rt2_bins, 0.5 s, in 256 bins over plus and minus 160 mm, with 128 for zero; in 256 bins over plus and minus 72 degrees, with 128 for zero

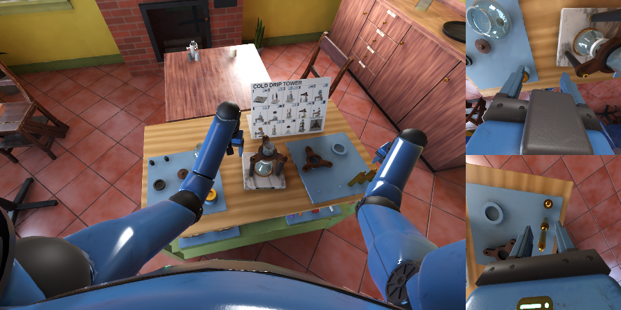R 560 -602 177, 15 -21 -97, -83 -56 0, 45. L 565 37 225, 1 -2 -100, -11 -99 1, 74. Base. Head 3 57. Camera 100 3 917, 54 3 -84, 5 -100 0

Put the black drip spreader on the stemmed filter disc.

0 128 128 128 128 128 128 133 110 212 87 128 128 128 54 128 128 128 128 128
